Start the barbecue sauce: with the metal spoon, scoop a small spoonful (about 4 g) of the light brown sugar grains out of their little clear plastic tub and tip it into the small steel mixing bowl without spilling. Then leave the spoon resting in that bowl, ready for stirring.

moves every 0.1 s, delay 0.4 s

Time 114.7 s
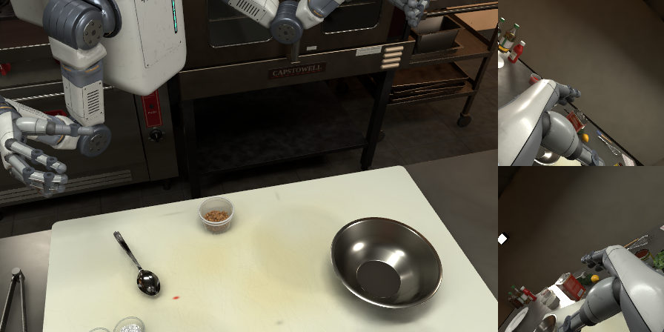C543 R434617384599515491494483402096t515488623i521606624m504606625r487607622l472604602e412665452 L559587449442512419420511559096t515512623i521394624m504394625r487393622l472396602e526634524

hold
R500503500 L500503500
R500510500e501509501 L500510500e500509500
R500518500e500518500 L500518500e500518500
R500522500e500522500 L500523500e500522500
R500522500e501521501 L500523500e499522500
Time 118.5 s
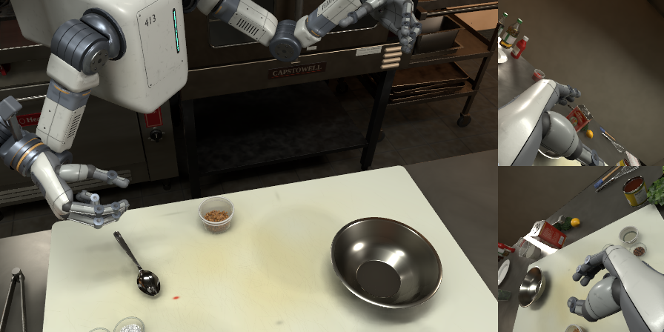C543 R449640381592532521507538408022t515527625i524564626m506565626r490541566l479539560e394671436 L558599449442512419420511559096t515512623i521394624m504394625r487393622l472396602e526646524

R504527502514506517500t500507498i500497499m500497499r500500498l500500499e481477483
R501529503513507518500t499498501i501503500m500502501r500500501l500500501e482475483
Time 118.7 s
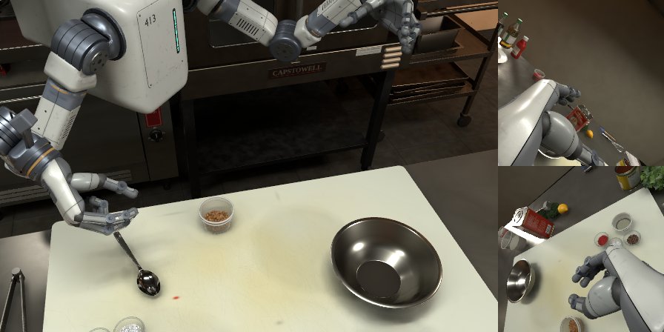C543 R452645381589538525502551414017t515530625i524562626m506563626r490541566l479539560e390668432 L559599449442512419420511559096t515512623i521394624m504394625r487393622l472396602e526646524

R498530503512509519500i500503501e482472481
R495530504510510519500t500496501e487474482
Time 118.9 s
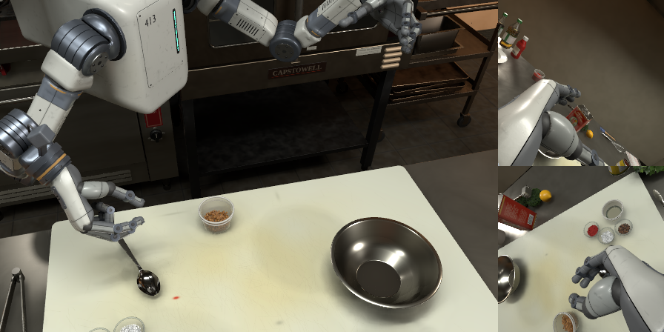C543 R453651381585546527492561421011t516534624i523559625m506560624r490540565l479539559e386664428 L558599449442512419420511559096t515512623i521394624m504394625r487393622l472396602e526646524

R492530504508509519500e491476482
R489529504506509519500e492474482
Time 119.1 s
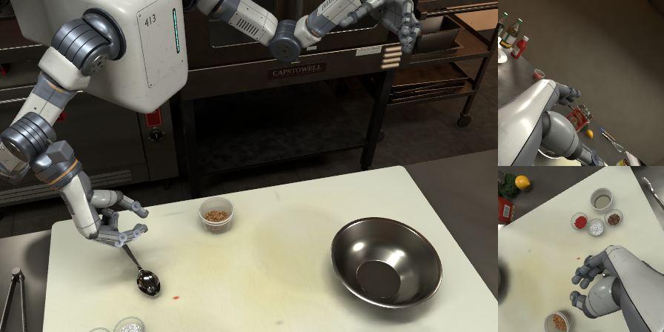C543 R454658382580553528481567428008t515536623i523559625m506559624r490540565l479539559e382659424 L559599449442512419420511559096t515512623i521394624m504394625r487393622l472396602e526646524

R488525503504509518500e496478483
R488520503502508515500e500485487
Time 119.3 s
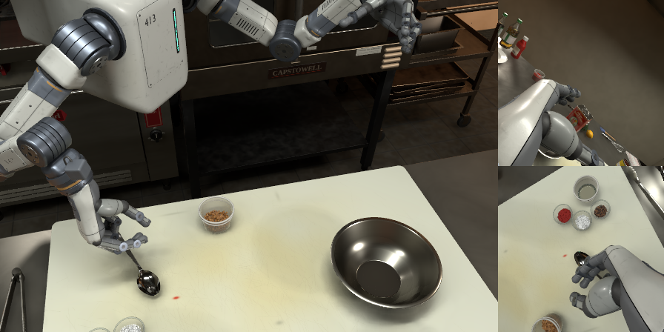C543 R453665383573562528466569436013t515533624i524561625m506561625r490540566l478539559e378653420 L558599449442512419420511559096t515512623i521394624m504394625r487393622l472396602e526646524

R490516502501506512500
R491512502501505510500
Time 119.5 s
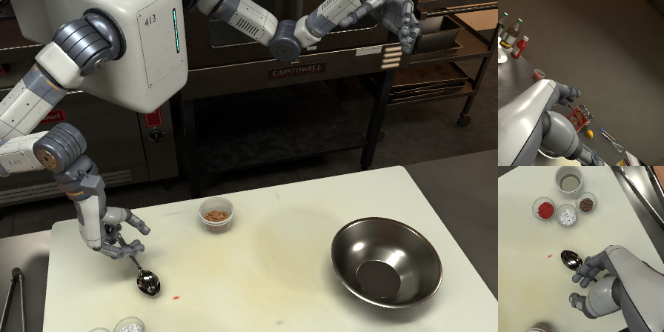C543 R451672383566571527453566442015t515532624i523562626m506561625r490540566l478539559e376648417 L559600449442512419420511559096t515512623i521394624m504394625r487393622l472396602e526646524

R494507500500503506500
hold
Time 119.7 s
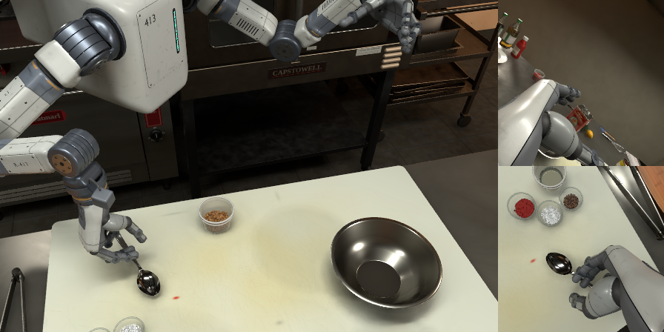C543 R448677384558578524441561447015t515532624i523562626m506561625r490540566l478539560e375643413 L558599449442512419420511559096t515512623i521394624m504394625r487393622l472396602e526646524

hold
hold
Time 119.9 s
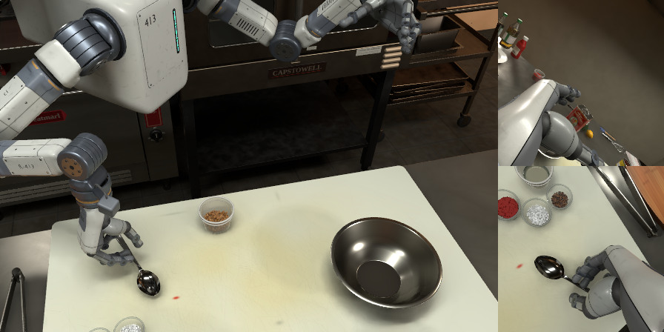C543 R445680384552582523434556450015t515532624i523562626m506561625r490540566l478539560e375641411 L558599449442512419420511559096t515512623i521394624m504394625r487393622l472396602e526646524

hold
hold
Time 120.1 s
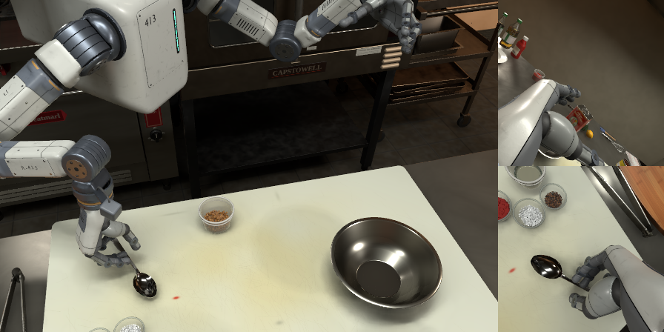C543 R444682384549584522431553451015t515532624i523562626m506561625r490540566l478539560e376640410 L558599449442512419420511559096t515512623i521394624m504394625r487393622l472396602e526646524

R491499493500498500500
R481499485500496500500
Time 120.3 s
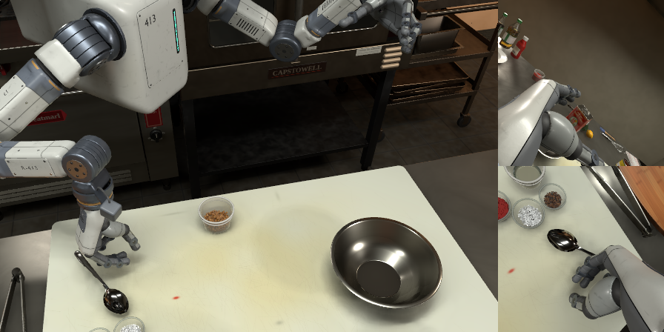C543 R444682384549584522431553451015t515532624i523562626m506561625r490540566l478539560e376640410 L558599449442512419420511559096t515512623i521394624m504394625r487393622l472396602e526646524

R474499480500495500500
R473500479500495500500
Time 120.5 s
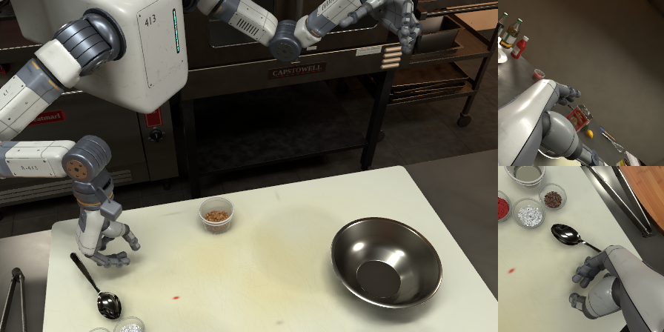C543 R444682384549584522431553451015t515532624i523562626m506561625r490540566l478539560e376640410 L558599449442512419420511559096t515512623i521394624m504394625r487393622l472396602e526646524

R474501480500496500500
R478501482500496500500
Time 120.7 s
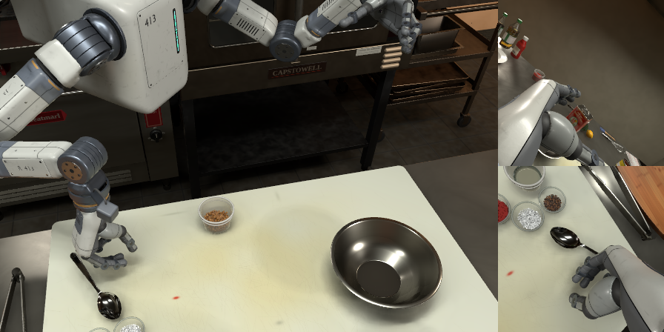C543 R442681382549584522432553450015t515532624i523562626m506561625r490540566l478539560e375640411 L559599449442512419420511559096t515512623i521394624m504394625r487393622l472396602e526646524

R487501489
hold
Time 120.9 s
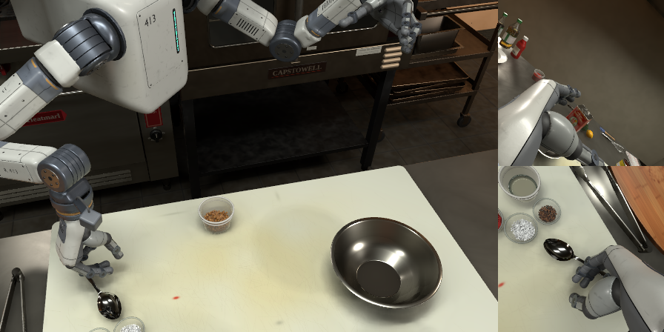C543 R436681378548584525434553447015t515532624i523562626m506561625r490540566l478539560e373641414 L558599449442512419420511559096t515512623i521394624m504394625r487393622l472396602e526646524

hold
hold
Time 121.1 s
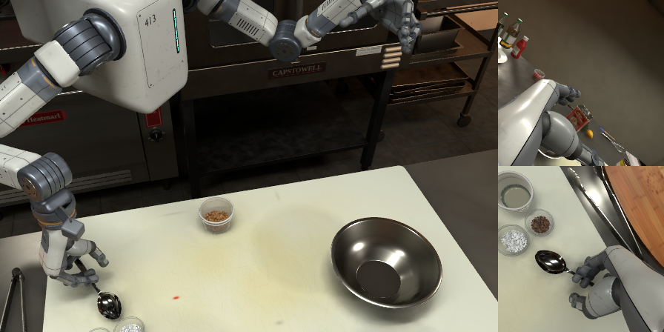C543 R430681374548584526435554446015t515532624i523562626m506561625r490540566l478539560e371641417 L559599449442512419420511559096t515512623i521394624m504394625r487393622l472396602e526646524

hold
hold
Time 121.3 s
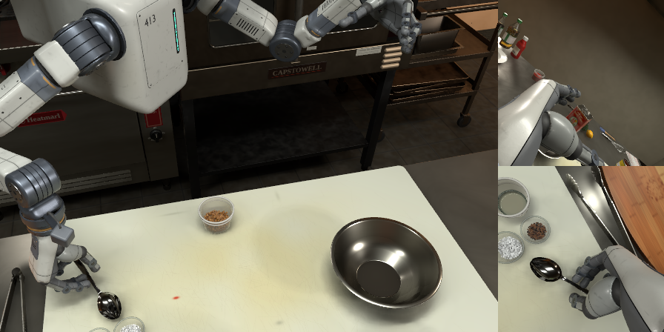C543 R428682372547584527436554445015t515532624i523562626m506561625r490540566l478539560e371641417 L558599449442512419420511559096t515512623i521394624m504394625r487393622l472396602e526646524

R500502499
R500504498
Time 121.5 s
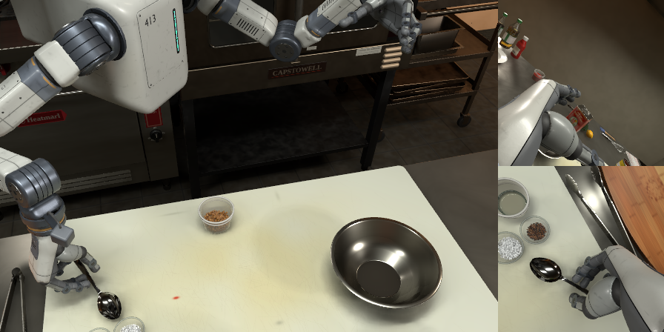C543 R428682372547584527436553445015t515532624i523562626m506561625r490540566l478539560e371641418 L558599449442512419420511559096t515512623i521394624m504394625r487393622l472396602e526646524

R501505498
R501505498
R501505498
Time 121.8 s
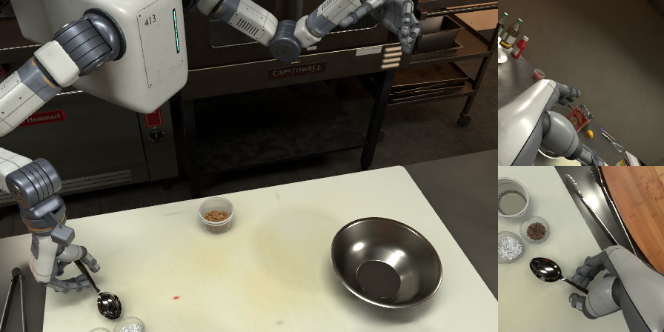C543 R428682372547584527436553445015t515532624i523562626m506561625r490540566l478539560e371641417 L558599449442512419420511559096t515512623i521394624m504394625r487393622l472396602e526646524

R500505498
R500505499
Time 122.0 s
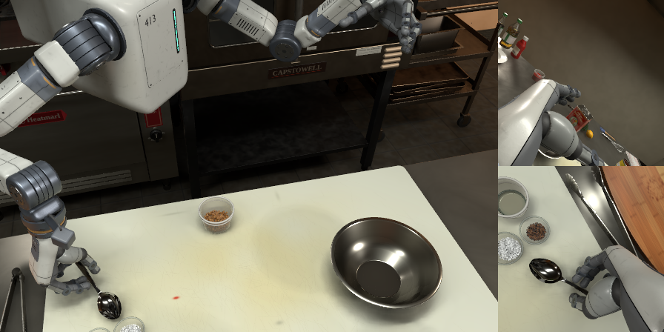C543 R428683371547584527436553445015t515532624i523562626m506561625r490540566l478539560e371641417 L558599449442512419420511559096t515512623i521394624m504394625r487393622l472396602e526646524

R500505500
R499505501
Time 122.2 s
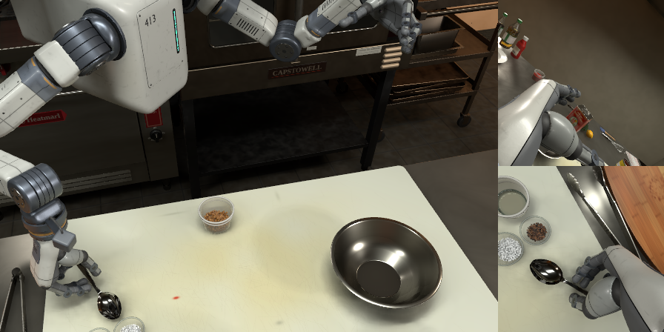C543 R428684371547584527436553445015t515532624i523562626m506561625r490540566l478539560e371641417 L558599449442512419420511559096t515512623i521394624m504394625r487393622l472396602e526646524

R499504502
R499504502
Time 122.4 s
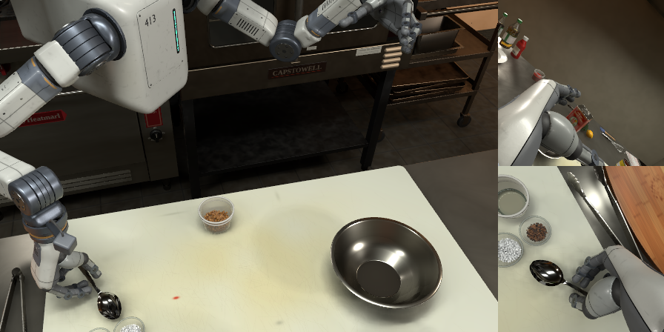C543 R428685371547584527436553445015t515532624i523562626m506561625r490540566l478539560e371641417 L558599449442512419420511559096t515512623i521394624m504394625r487393622l472396602e526646524

R500505502
R500505502e498497501
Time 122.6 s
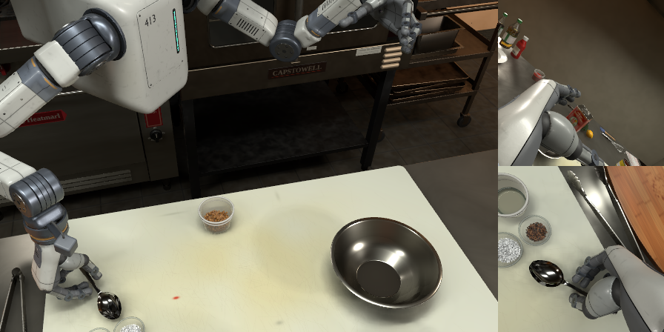C543 R428686371547584527436553444015t515532624i523562626m506561625r490540566l478539560e371641417 L558599449442512419420511559096t515512623i521394624m504394625r487393622l472396602e526646524

R499504502
R499504502
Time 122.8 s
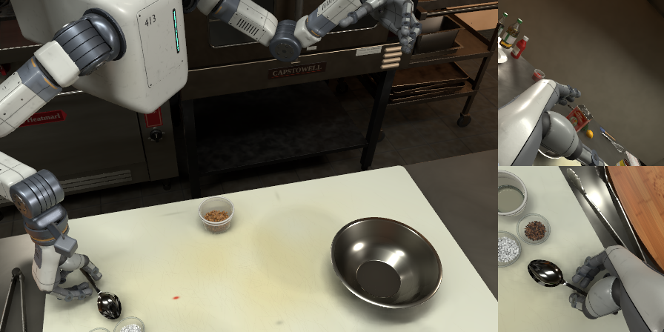C543 R428687371547584527436553445015t515532624i523562626m506561625r490540566l478539560e371642418 L558599449442512419420511559096t515512623i521394624m504394625r487393622l472396602e526646524

R500500500
hold
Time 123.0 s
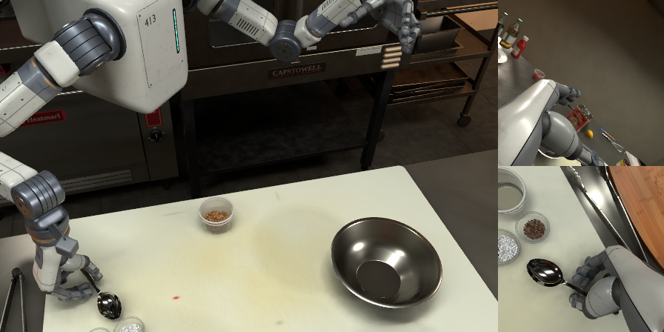C543 R428688372547584527436553445015t515532624i523562626m506561625r490540566l478539560e371642418 L558599449442512419420511559096t515512623i521394624m504394625r487393622l472396602e526646524

Rm500502501
hold
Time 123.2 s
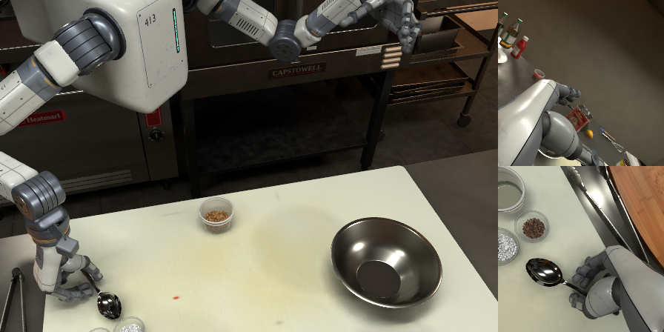C543 R428689372547584526436553444014t515532624i523562626m506560625r490540566l478539560e370641419 L558599449442512419420511559096t515512623i521394624m504394625r487393622l472396602e526646524

hold
Rm501502501
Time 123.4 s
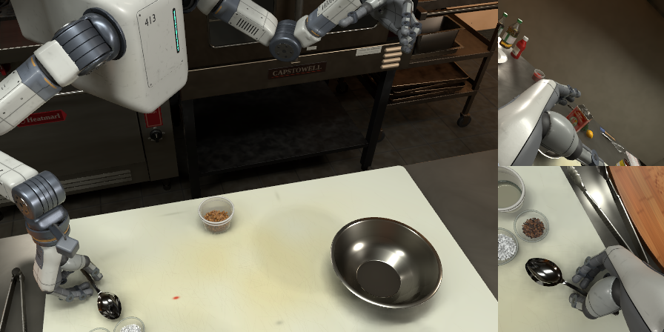C543 R428688372547584527436553444014t515532624i523562626m506561625r490540566l478539560e370641419 L558599449442512419420511559096t515512623i521394624m504394625r487393622l472396602e526646524

R501500500
R504500503
R506501505
R506501505
R504501504t500504500i500495500m500495500
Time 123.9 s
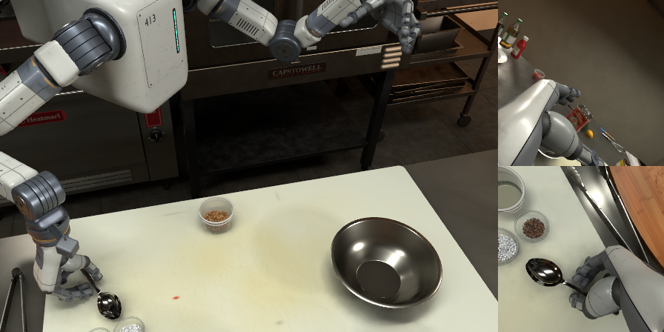C543 R428688372547584527436553444014t515532624i523562626m506561625r490540566l478539560e370641419 L558599449442512419420511559096t515512623i521394624m504394625r487393622l472396602e526646524

hold
R500502500t500504500i500494500m499494500
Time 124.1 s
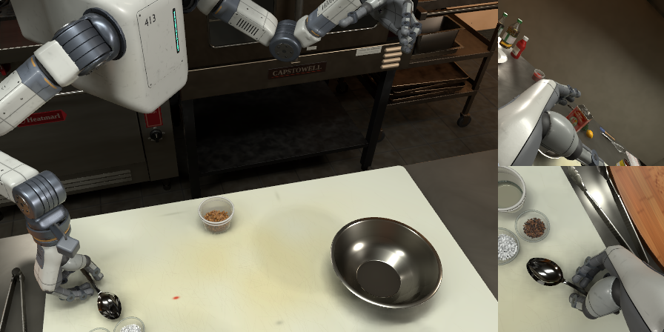C543 R429688372547584527436553445015t515532624i523562626m507562625r490540566l478539560e370641418 L558599449442512419420511559096t515512623i521394624m504394625r487393622l472396602e526646524

R499502499t500504501i500494500m499494500
R499502499t500504500i500494500m500494500
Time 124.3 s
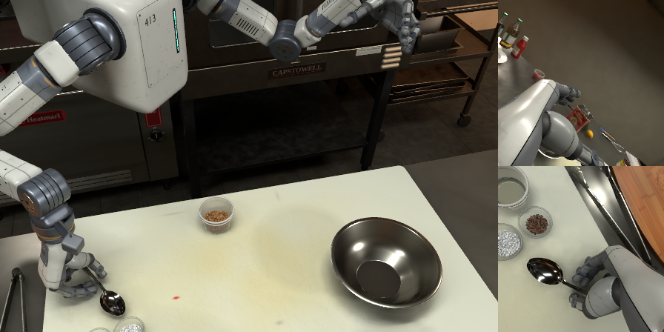C543 R430688373547584527436553444015t515532624i523562626m507561625r490540566l478539560e371641418 L558599449442512419420511559096t515512623i521394624m504394625r487393622l472396602e526646524

Rt500501499i500498499m500499499
Rt500505497i499498498m500498498r500500499l501500499
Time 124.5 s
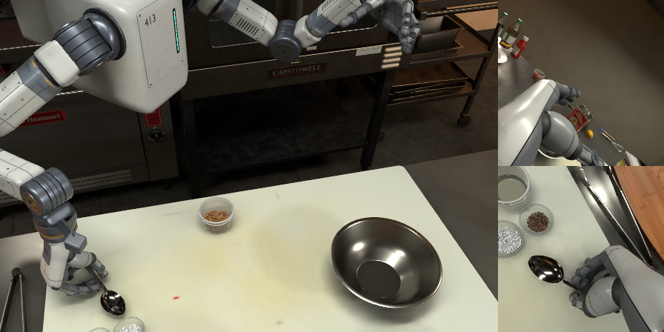C543 R430689374547584527436553445009t515534624i523558626m507558626r490540566l478539560e371642418 L558599449442512419420511559096t515512623i521394624m504394625r487393622l472396602e526646524

Rt501508497r500500497l501500497
Ri500498499m500497498
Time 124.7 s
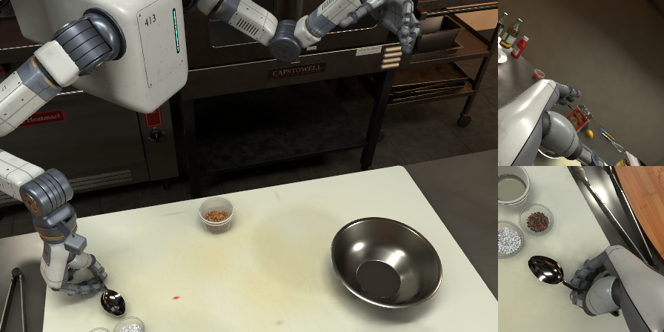C543 R430689374547584527436553444004t515536625i524555626m506555626r490540566l478539560e371642418 L558599449442512419420511559096t515512623i521394624m504394625r487393622l472396602e526646524

Rt501506499r500500497
Rr500500497l500500498
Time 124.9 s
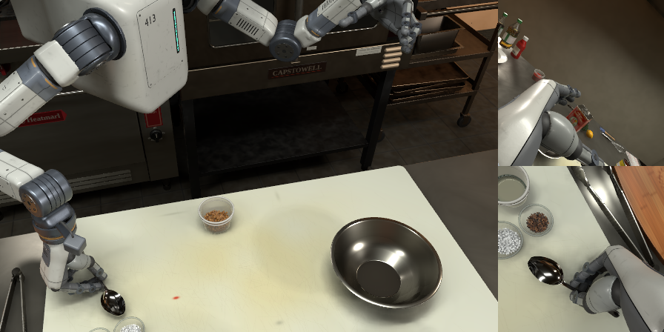C543 R430689373547584527436553444002t515536625i524552626m507553626r490540566l478539560e371642418 L558599449442512419420511559096t515512623i521394624m504394625r487393622l472396602e526646524

Rl500500498
Rr500500497l501501498
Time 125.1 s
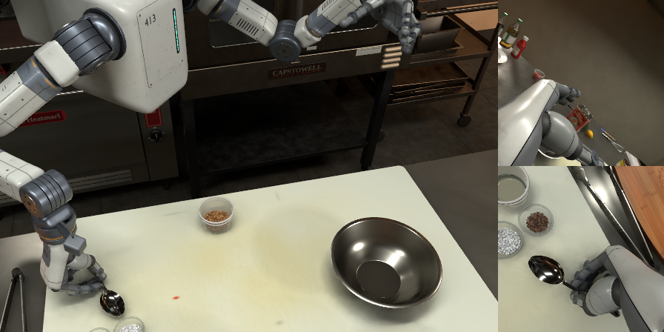C543 R430689373547584527436553444001t515537624i523553625m506554625r490540565l479539558e371642418 L558599449442512419420511559096t515512623i521394624m504394625r487393622l472396602e526646524

R500499500t501510497i499496499m499495498l501501498
R500496500t502516494i498493497m499492496r500501498l500501498
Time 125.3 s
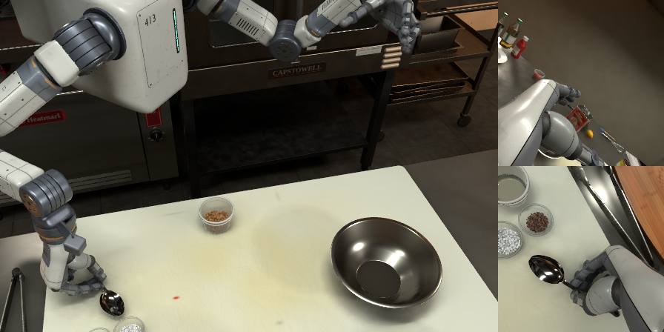C543 R430689373547584527436553444001t515537624i524553625m507554625r490540563l479539557e371642418 L558599449442512419420511559096t515512623i521394624m504394625r487393622l472396602e526646524

R501491501501500500500t502518493i498492497m499491496r500501498l500501498
R505483504504501501500t502518493i498491497m499492496r500501498
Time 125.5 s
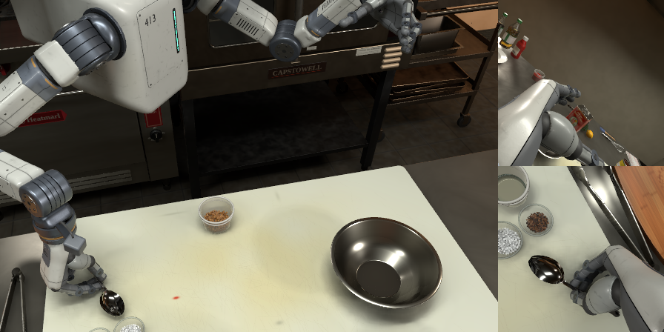C543 R430689373547584527436553444001t515537624i524553625m507554625r490540561l479539555e371642418 L558599449442512419420511559096t515512623i521394624m504394625r487393622l472396602e526646524

R510477508508503501500r500501498l500501498
R516475512513505500500
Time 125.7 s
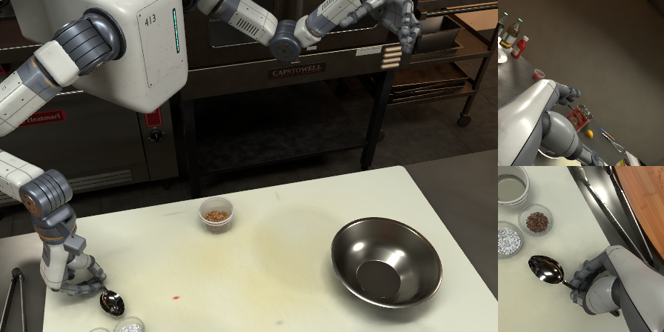C543 R430689373547584527436553445000t515538624i524552625m507554625r490540560l479540554e371642418 L558599449442512419420511559096t515512623i521394624m504394625r487393622l472396602e526646524

R520474516517506500500m500493497r500501499e511481472
R523473520520507501500e511471469
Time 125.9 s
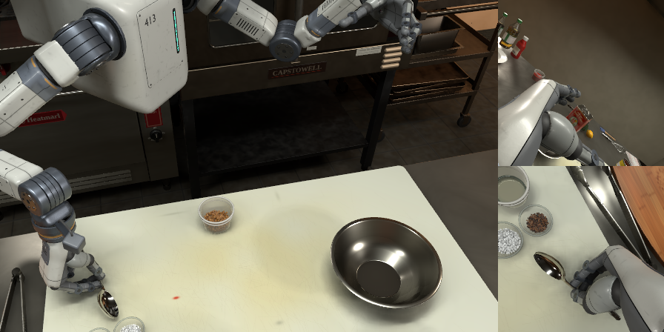C543 R430687374547584527436554445000t516539624i524552625m506552624r490541559l479541553e371641418 L558599449442512419420511559096t515512623i521394624m504394625r487393622l472396602e526646524

R525473523521508501500e512470471
R527476524522508500500r499501499e514477476
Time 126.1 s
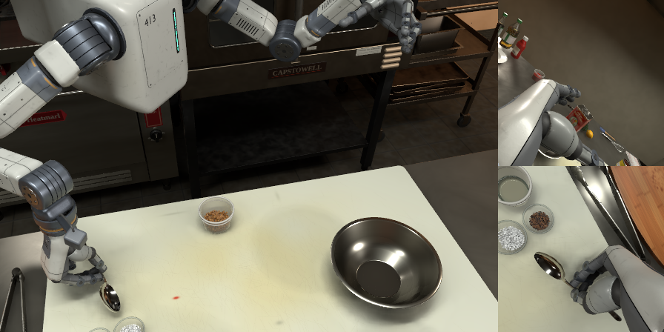C543 R432682376547583531434556449000t516539624i524552625m506552624r490541558l479541552e372640415 L558599449442512419420511559096t515512623i521394624m504394625r487393622l472396602e526646524

R527479524523508499500e515481480
R528482523523508499500
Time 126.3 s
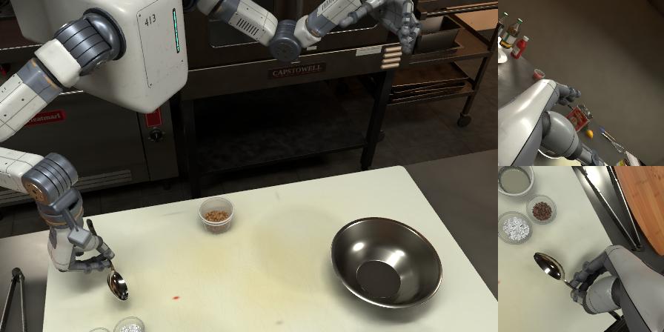C543 R437677379549578538432562460000t516539624i524551625m506552624r490542557l478542551e375637409 L558599449442512419420511559096t515512623i521394624m504394625r487393622l472396602e526646524

R527486523523508499500
R527488524523509498500
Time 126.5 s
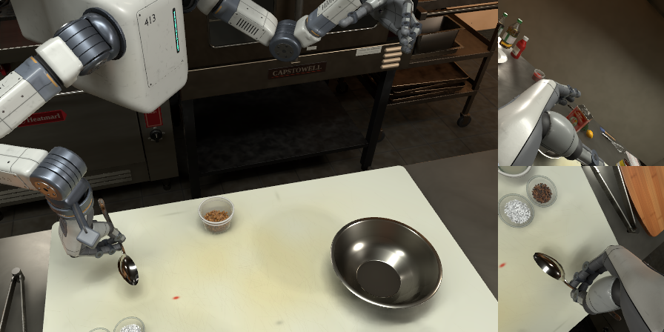C543 R442671385551572547430566474000t516539624i524551625m506552624r490542557l478542551e378630402 L558599449442512419420511559096t515512623i521394624m504394625r487393622l472396602e526646524

R527490524523509498500
R527493524522509497500
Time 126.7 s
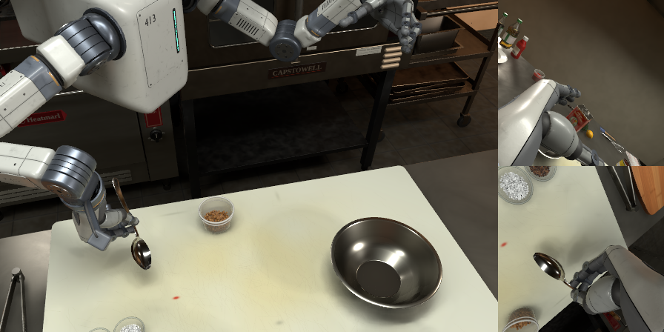C543 R448665390554564555429569490000t516539624i524551625m506552624r490543556l478542551e381626398 L558599449442512419420511559096t515512623i521394624m504394625r487393622l472396602e526646524

R528495525522509497500
R528497526523509497500
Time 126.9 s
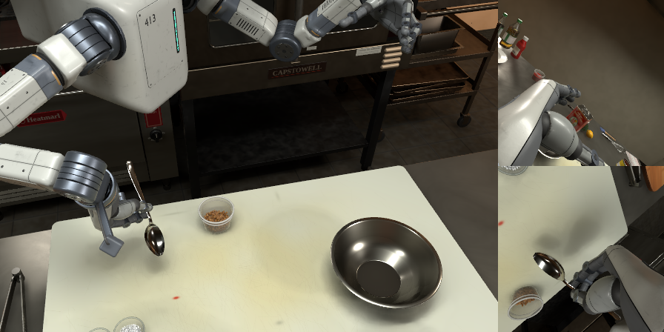C543 R454662396558554561429570506000t516539624i524551625m506552625r489543556l478542551e384622394 L559599449442512419420511559096t515512623i521394624m504394625r487393622l472396602e526646524

R526499525522508497500
R523500522520508497500
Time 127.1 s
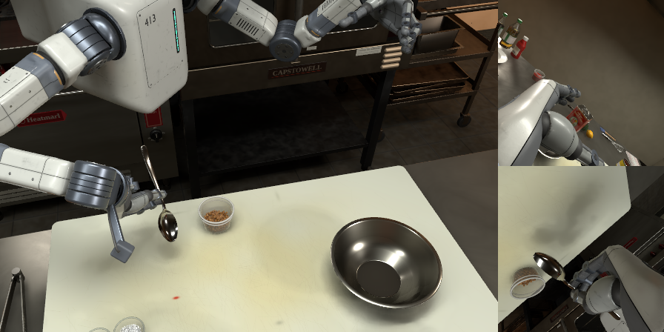C543 R461659401563542565430568522000t516539624i524551625m506552625r489543556l478542551e387619392 L558599449442512419420511559096t515512623i521394624m504394625r487393622l472396602e526646524

R520501518517507497500
R514502513512505498500e513493493
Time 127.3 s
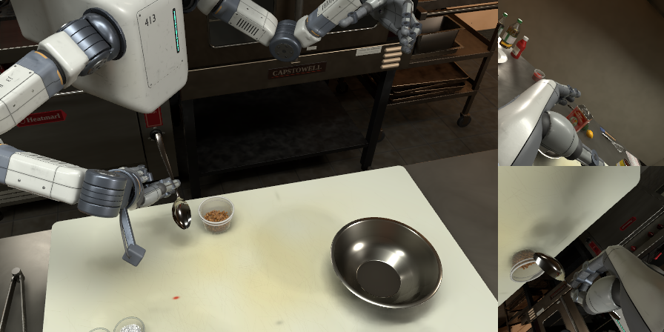C543 R467658406568531567434565538000t516539624i524551625m506552625r489543556l478542551e389617390 L558599449442512419420511559096t515512623i521394624m504394625r487393622l472396602e526646524

R509502508507503499500
R504501504503502499500
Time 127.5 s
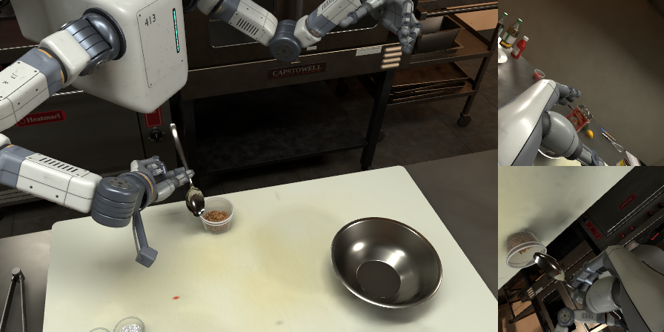C543 R473657412572518567437559551000t516539624i524551625m506552625r489543556l478542551e393612388 L558599449442512419420511559096t515512623i521394624m504394625r487393622l472396602e526646524

hold
hold
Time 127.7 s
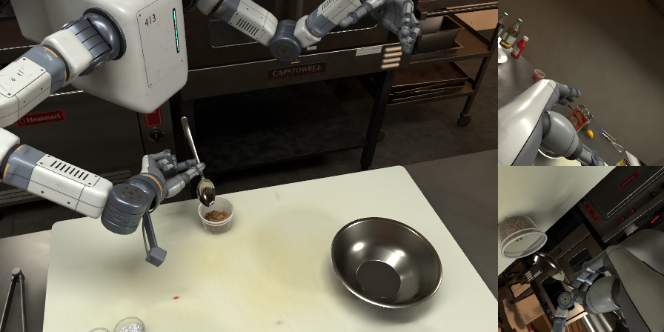C543 R477656416576509565441552562000t516539624i524551625m506552625r489543556l478542551e397608386 L558599449442512419420511559096t515512623i521394624m504394625r487393622l472396602e526646524

R501501501501506501500
R502501502502512502500
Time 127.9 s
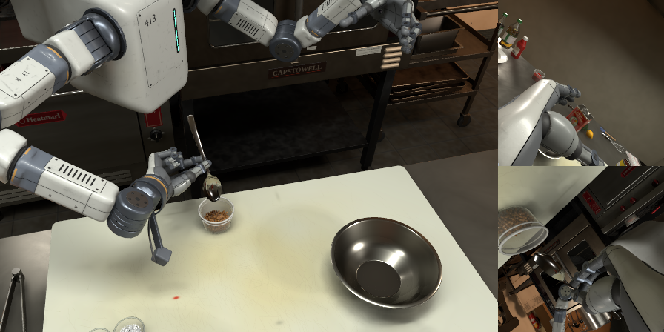C543 R479657418577504563443549566000t516539624i524551625m506552625r489543556l478542551e399608385 L559600449442512419420511559096t515512623i521394624m504394625r487393622l472396602e526646524

R501500503503514502500
R502500504503515503500e470533519
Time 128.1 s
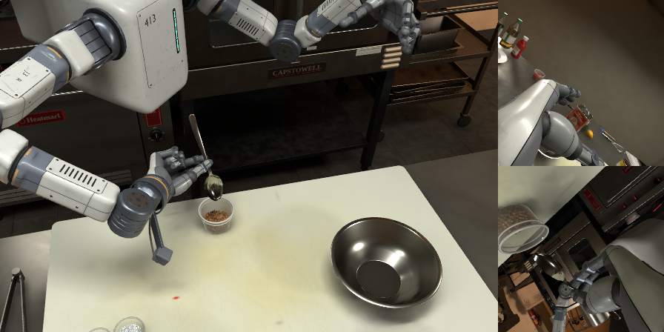C543 R480657418578504563444549567000t516539624i524551625m506552625r489543556l478542551e399608385 L558599449442512419420511559096t515512623i521394624m504394625r487393622l472396602e526646524

R503501504503515503500
R503500503502514502500
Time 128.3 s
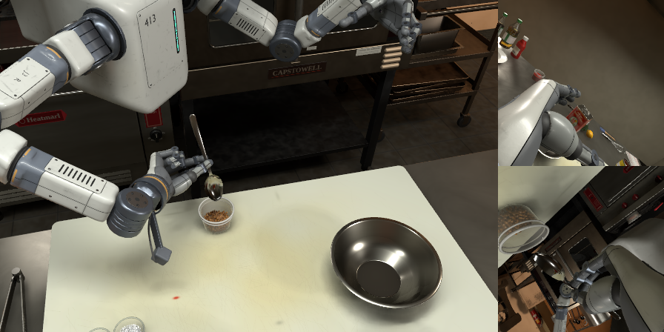C543 R480657418580504560446548569000t516539624i524551625m506552625r489543556l478542551e398609386 L559599449442512419420511559096t515512623i521394624m504394625r487393622l472396602e526646524

R501501501501508502500
hold
